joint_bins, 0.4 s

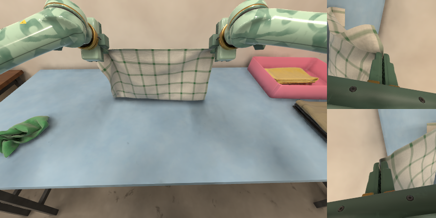R joints 120 38 -102 96 74 -73 0, 699 -189 284, 82 0 -57, -57 -2 -82, 2. L joints 103 42 -77 98 72 -87 -6, 694 215 285, 82 2 -58, 58 1 82, 2. Torso joints 248. Base. Head 0 45. Camera 187 0 485, 71 0 -71, 0 -100 0

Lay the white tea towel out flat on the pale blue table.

122 131 126 132 123 130 131 0 121 129 125 132 121 130 133 0 137 128 128 128 128 128
